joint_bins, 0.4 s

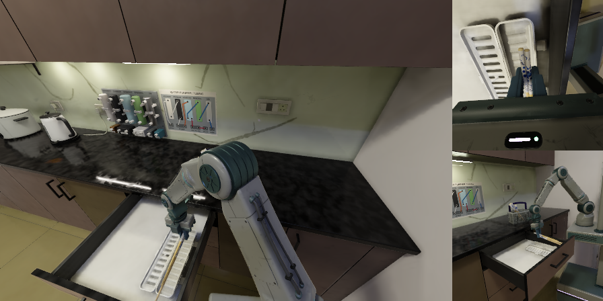R joints -40 36 12 108 -6 45 67, 352 361 799, -11 -7 -99, -19 -98 9, 12. Torso joints 437. Base. Camera 13 156 1469, 84 6 -54, 7 -100 0

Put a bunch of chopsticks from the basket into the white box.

126 140 126 127 125 117 127 20 128 128 128 128
